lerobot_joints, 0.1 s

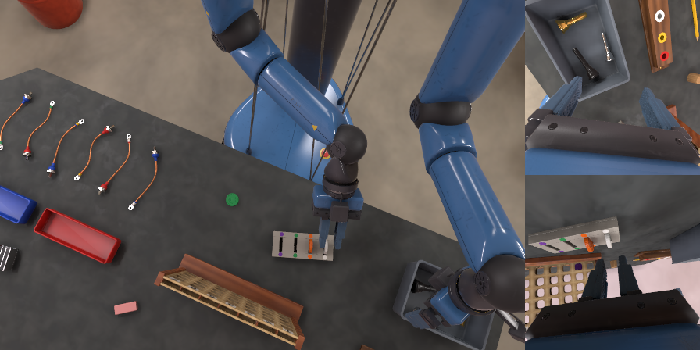R joints -55 4 91 -40 -60 55, 469 126 73, 77 13 -62, -17 99 0, 22. L joints 15 14 104 2 -105 -143, 540 328 139, 23 3 -97, 76 -63 16, 94. Torso joints 738. Camera 525 -10 855, -20 -5 -98, -24 97 0
{"right_j1.pos": -55.4, "right_j2.pos": 3.6, "right_j3.pos": 91.1, "right_j4.pos": -40.4, "right_j5.pos": -60.3, "right_j6.pos": 55.2, "right_grip.pos": 23, "left_j1.pos": 14.5, "left_j2.pos": 14.0, "left_j3.pos": 104.2, "left_j4.pos": 1.9, "left_j5.pos": -104.7, "left_j6.pos": -142.6, "left_grip.pos": 100, "t1.pos": 738.1}

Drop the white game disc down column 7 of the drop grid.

{"right_j1.pos": -54.3, "right_j2.pos": 4.9, "right_j3.pos": 86.4, "right_j4.pos": -41.1, "right_j5.pos": -57.2, "right_j6.pos": 56.8, "right_grip.pos": 23, "left_j1.pos": 14.5, "left_j2.pos": 14.0, "left_j3.pos": 104.2, "left_j4.pos": 1.9, "left_j5.pos": -104.6, "left_j6.pos": -142.6, "left_grip.pos": 100, "t1.pos": 738.1}
